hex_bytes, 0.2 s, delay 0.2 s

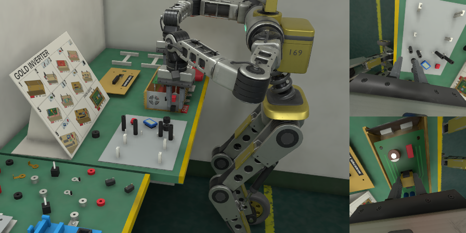R 1 591 1484, 0 100 0, 99 0 -17, 29. L 20 574 1139, 0 100 0, -96 0 27, 29. Base. Camera 710, 2 48 88, 100 -3 0

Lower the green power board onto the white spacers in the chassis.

7FD7CC805800800800FF8800800800800800800BD7800800800
